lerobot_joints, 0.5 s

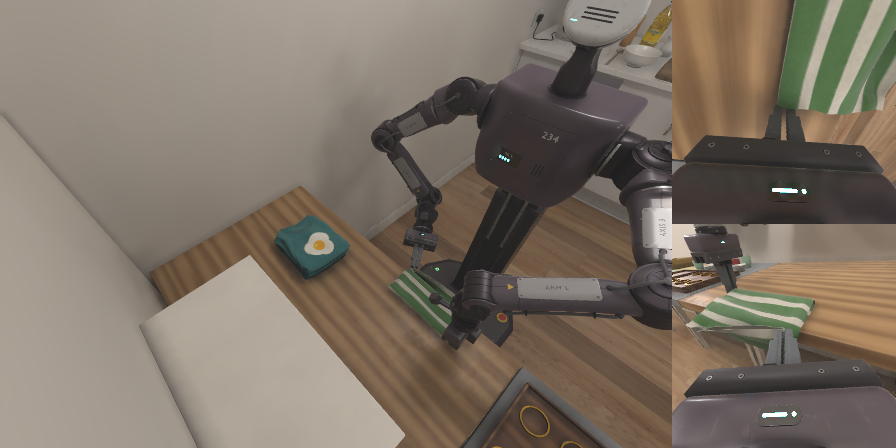R joints 24 49 -117 101 71 -3 41, 340 -108 810, 85 48 -20, 49 -87 0, 2. L joints 80 29 -108 88 -70 -10 63, 468 136 817, 0 5 -100, -100 -5 0, 7. Torso joints 765. Base. Camera 931 190 1725, -42 -51 -75, -75 66 -3
{"right_j1.pos": 23.7, "right_j2.pos": 49.1, "right_j3.pos": -116.6, "right_j4.pos": 101.4, "right_j5.pos": 71.4, "right_j6.pos": -2.6, "right_j7.pos": 41.0, "right_grip.pos": 2, "left_j1.pos": 80.1, "left_j2.pos": 28.6, "left_j3.pos": -107.8, "left_j4.pos": 88.2, "left_j5.pos": -69.7, "left_j6.pos": -9.7, "left_j7.pos": 62.7, "left_grip.pos": 6, "t1.pos": 765.4, "forward.pos": 0.0, "left.pos": 0.0, "turn_left.pos": 0.0}

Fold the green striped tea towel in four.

{"right_j1.pos": 23.7, "right_j2.pos": 49.1, "right_j3.pos": -116.6, "right_j4.pos": 101.4, "right_j5.pos": 71.3, "right_j6.pos": -2.6, "right_j7.pos": 41.0, "right_grip.pos": 0, "left_j1.pos": 80.2, "left_j2.pos": 28.5, "left_j3.pos": -107.8, "left_j4.pos": 87.8, "left_j5.pos": -69.7, "left_j6.pos": -9.5, "left_j7.pos": 62.3, "left_grip.pos": 20, "t1.pos": 765.4, "forward.pos": 0.0, "left.pos": 0.0, "turn_left.pos": 0.0}
